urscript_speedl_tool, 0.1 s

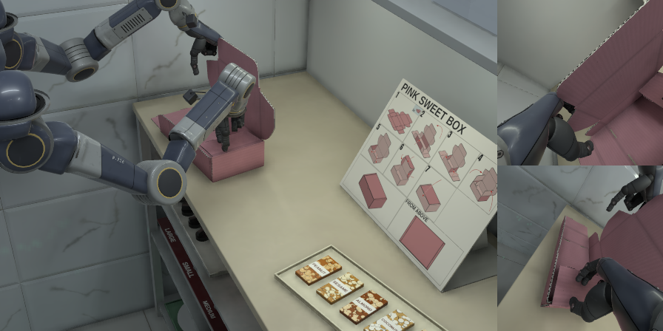R -63 896 1513, 1 100 -6, -18 6 98, 32, tips 17 28 123, 23 74 125, 6 75 124, -10 40 64, -21 39 58. L -110 797 1734, -7 100 -3, -90 -8 -42, 52, tips 15 -13 124, 23 -80 126, 6 -81 125, -10 -40 66, -22 -39 60. Base. Camera 984, 0 54 84, 100 0 0

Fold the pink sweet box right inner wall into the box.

speedl(in_tool([-0.023, 0.003, 0.005, -0.36, 0.03, -0.52]), a=5) # right
rq_move(101) # right
set_thumb([-0.010, -0.040, 0.005]) # right
set_index([0.005, 0.023, 0.006]) # right
set_middle([0.000, 0.000, 0.000]) # right
set_ring([0.000, 0.000, 0.000]) # right
set_little([0.000, 0.000, 0.000]) # right
speedl(in_tool([0.000, 0.000, 0.000, 0.00, 0.00, 0.00]), a=5) # left
rq_move(117) # left
set_thumb([0.000, 0.000, 0.000]) # left
set_index([0.000, 0.000, 0.000]) # left
set_middle([0.000, 0.000, 0.000]) # left
set_ring([0.000, 0.000, 0.000]) # left
set_little([0.000, 0.000, 0.000]) # left
set_base([0.000, 0.000, 0.00])
